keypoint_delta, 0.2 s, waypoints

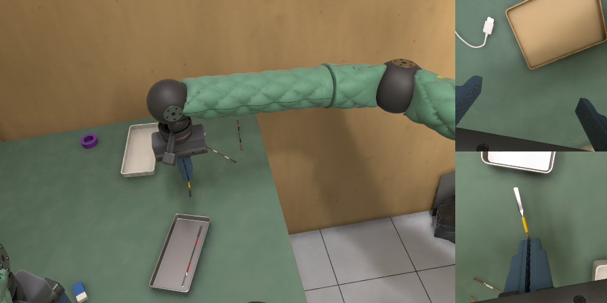R -177 761 724, 0 100 0, -99 0 -15, 2. L -325 610 263, 0 100 0, -44 0 -90, 110. Camera 826, -8 69 72, 99 11 0

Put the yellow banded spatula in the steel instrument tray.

R485501447496501497504501504 L500500500500500500500500500
